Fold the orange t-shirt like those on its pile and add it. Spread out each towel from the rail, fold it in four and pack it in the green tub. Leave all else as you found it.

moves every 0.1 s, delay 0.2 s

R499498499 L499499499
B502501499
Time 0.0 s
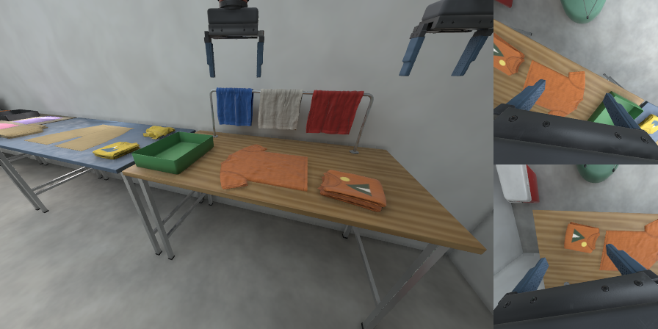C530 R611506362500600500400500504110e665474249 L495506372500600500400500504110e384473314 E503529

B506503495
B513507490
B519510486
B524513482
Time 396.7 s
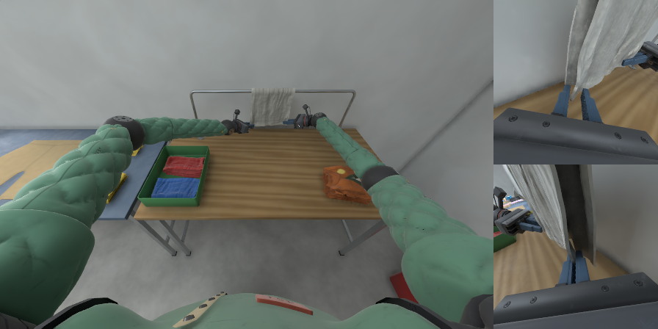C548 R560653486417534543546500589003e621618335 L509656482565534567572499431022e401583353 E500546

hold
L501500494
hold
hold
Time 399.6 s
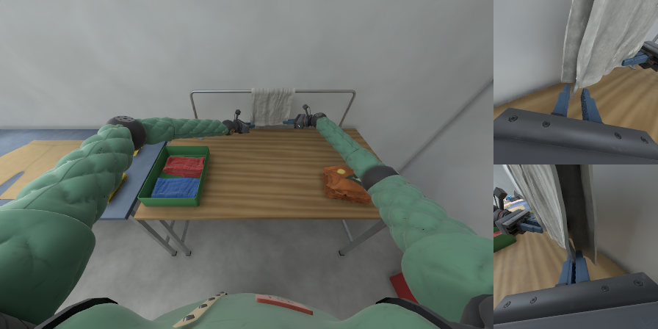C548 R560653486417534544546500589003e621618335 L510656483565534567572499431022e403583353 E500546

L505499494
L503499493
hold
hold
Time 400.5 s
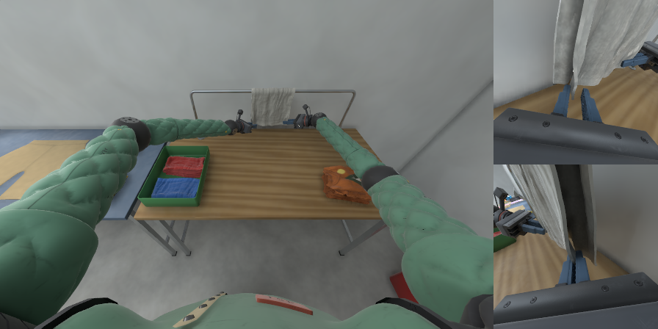C548 R560653486417534544546500589003e621618335 L513657483565534567572499431022e405584354 E500546

hold
L500500493500499500494
hold
L501500493500500500497
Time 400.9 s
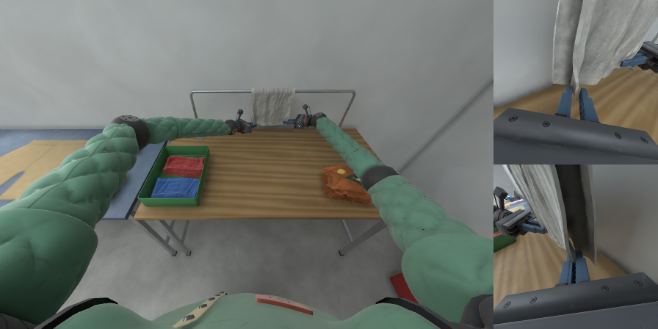C548 R560653486417534543546500589003e621618335 L513656483566535567572499430015e406583354 E500546

hold
L501498494500499500497
hold
hold
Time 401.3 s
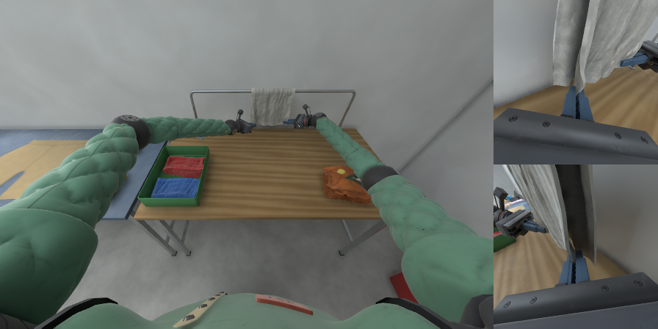C548 R560653486417534543546500589003e621618335 L513657483566535567572500430003e406583354 E500546

L501498493500500500504
L501498493
hold
hold
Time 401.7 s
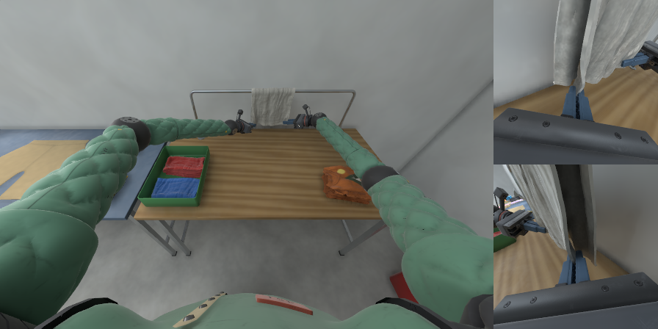C548 R560653486417534543546500589003e621618335 L513657483565535567572499430003e406584354 E500546

hold
hold
hold
hold
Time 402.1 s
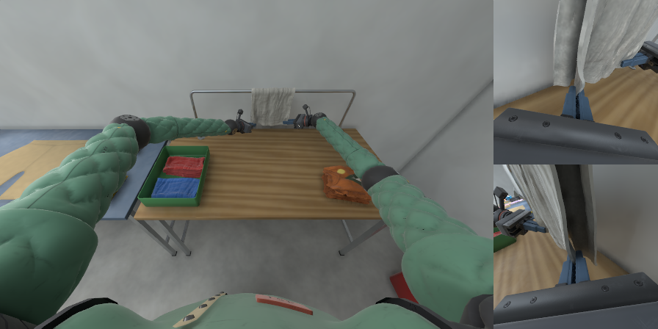C548 R560653486417534544546501589003e621618335 L513656483565535567572500430003e406583354 E500546

R500497493499503499500 L502499487499499499500
R500497486497506499500 L503498479497500499500e497512497
R500496481496508499500 L503497473496500500500e490526491
R500495479496509499500 L504493473496500500500e490534486
R500495477495510499500 L502494472495499499500e493527488
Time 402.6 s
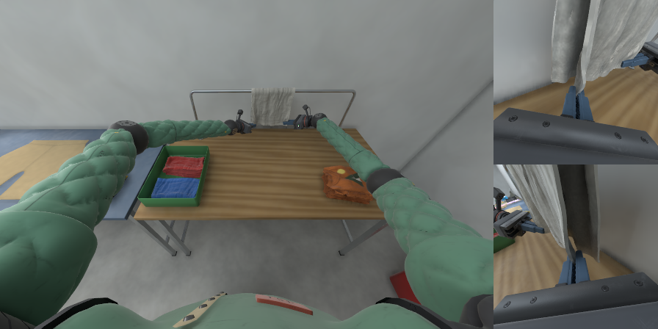C548 R560653483419536547551502586003e627619331 L513656481566536566572498430003e402588351 E500546

R500495474495511499500 L502490471495500500500e492513492
R500493472494510499500 L500488471494500500500e490503495
R499492470492508500500 L499486471493500500500e489496497
R499488471491505500500 L499484469491500500500e489490499
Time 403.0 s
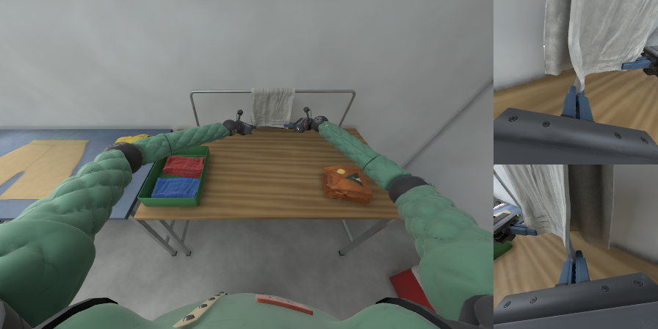C548 R561652474427541555563507577003e642617322 L513654472565541564572493431003e394603344 E500546

R499483470490502500500 L498482469489500500500e490486501
R499477469489500500500 L498478468489500499500e489482502
R499474469489499500500 L497475468489500499500e489483501
R498471470489499500500 L498473469489500500500e490482501
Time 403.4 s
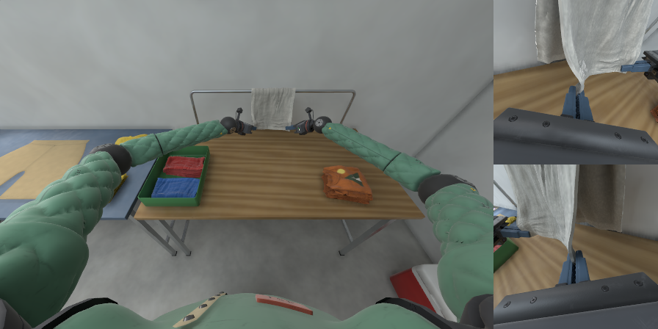C548 R561647461432548556569516570003e655607317 L513647460564549559573484433003e385601341 E500546

R498470472488500500500 L497472472489501500500e493483502
R498470474487500499500 L497471475488501500500e495483503
R499469476485499499500e503479506 L497470476485500500500e498482504
R498468477484499500500e500480509 L498468477484500500500e500482505
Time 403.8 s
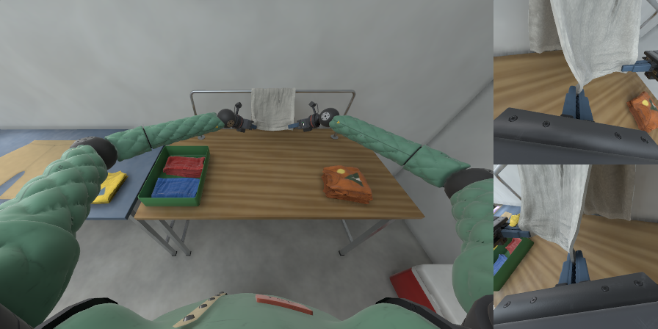C548 R561636449433557547569527567003e663596314 L512636447565557550573473437003e378593340 E500546

R498467479484500500500e498482509 L497468479484500499500e502483506
R498467480484500500500e496484511 L497468480483500499500
R498464481483500500500 L497464481483501500500
R498465482483499500500 L497464482484501500500
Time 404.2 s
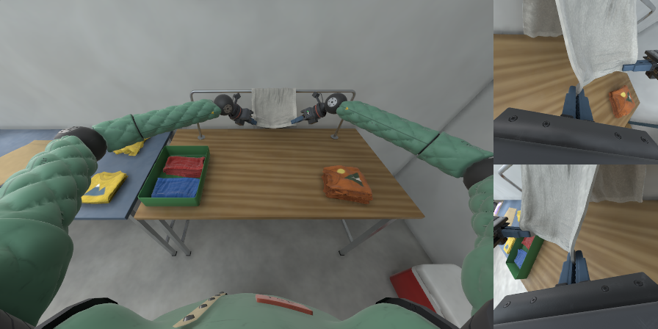C548 R561623439433567533570541559003e667585314 L512623437565567536573459445003e374583341 E500546

R498464484484499500500 L497464484484500500500
R498464486485500500500 L497464486485500500500
R497462488486500500500 L497462488486500499500
R497462489487500500500 L496463489487500499500
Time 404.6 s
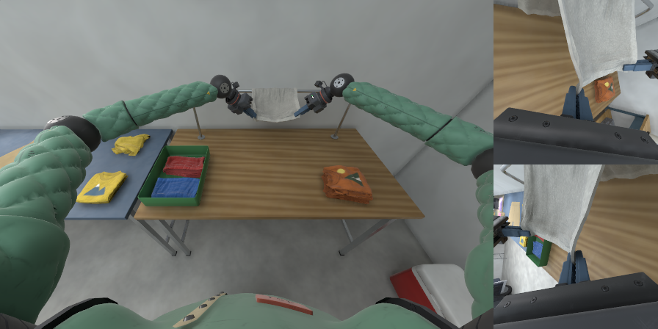C548 R561608432433573515570554547003e666577317 L511608430566573519572446457003e374575342 E500546

R498461490488500500500 L496461491488500500500
R498461491489500500500 L496462491489500500500
R497460491489500500500e486482518 L497460491489500500500
R496459492489500500500e485483518 L497460492488500500500
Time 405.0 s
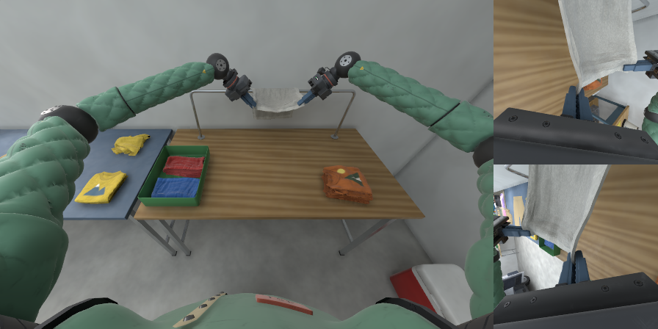C548 R561592427434575500570562535003e664570320 L510592425566575504572438468003e375568344 E500546

R497459493489500500500e484485518 L497459492489500500500
R496459493488500500500 L496459493489500499500
R496460493488500500500 L496459493489500499500
R496460493490500500500 L495460494490500500500
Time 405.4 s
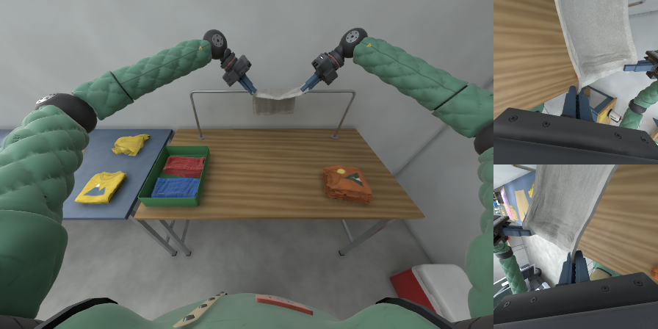C548 R560575424434574488570567524003e661562325 L509576422566574491572433479003e378561346 E500546

R497461494493500500500 L496461494492500500500
R497460494495500500500 L497461494495500500500
R497462494497500500500 L497462494497500500500
R496461494498500500500 L496461495e512482505
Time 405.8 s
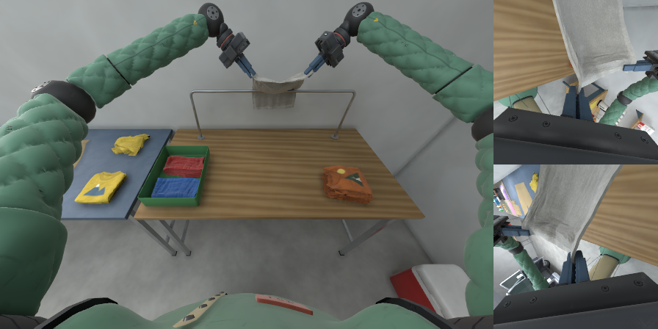C548 R559558422434571477570570514003e657555329 L508558420567571480571430490003e381554347 E500546

R496461495498500500500 L495462495498500500500e511482504
R496462495498500500500 L495462495498500500500
R496463496498500500500 L496463496498500499500
R496463496498500500500 L497464496498500499500
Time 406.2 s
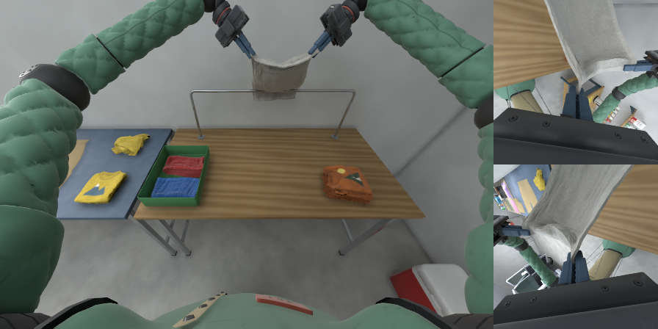C548 R558542420434570474570570511003e654548331 L506542418567571477571430492003e382545348 E500546

R496462496498500500500 L497462496498500500500
R496464496498500500500 L496464496498500500500
R496468496498500500500 L496468496498500500500
R496474497 L497475497
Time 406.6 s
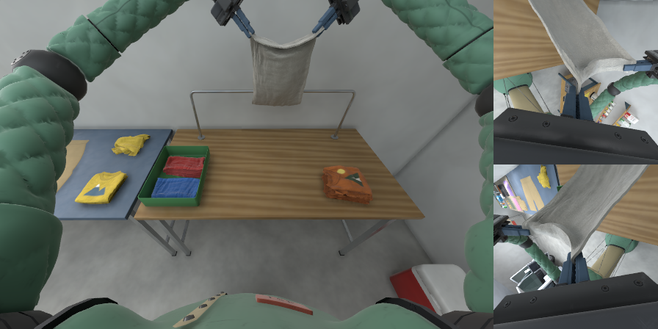C548 R557526419434570472570570509003e650541334 L505527417567570475571430494003e385537348 E500546

R497480498e487489508 L498480498499499500500
R498487498 L498488498
L498495498
hold
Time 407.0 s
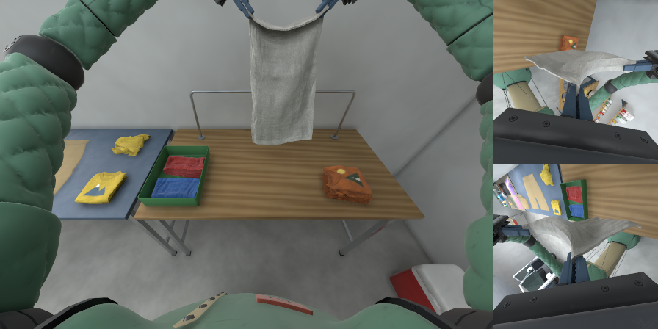C548 R556516418434569470570571508003e647535335 L505516417567569474571430495003e387532348 E500546

hold
L499499498
hold
hold
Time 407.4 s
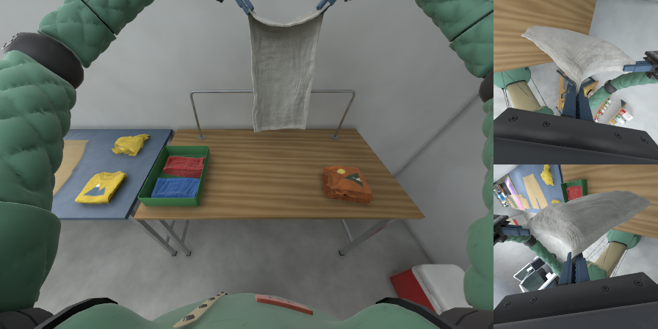C548 R556514418434569470570571508003e647534335 L504515417567569474571430496003e388531348 E500546

R498498497
L498498498
hold
hold
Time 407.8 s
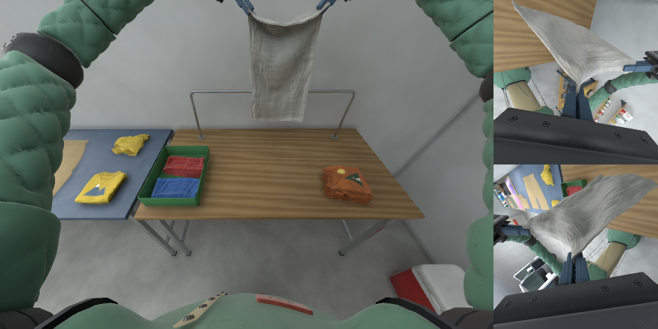C548 R556514418434569470570571508003e647534335 L504515416567569474571430496003e387531348 E500546

hold
hold
hold
R499498498
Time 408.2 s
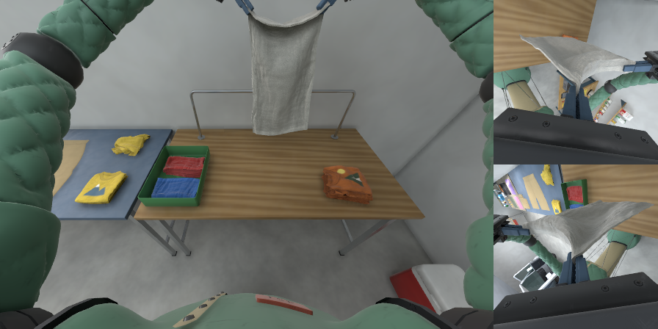C548 R556514418434569470570571508003e647534335 L504515416567569474571430496003e387531348 E500546

hold
hold
hold
hold
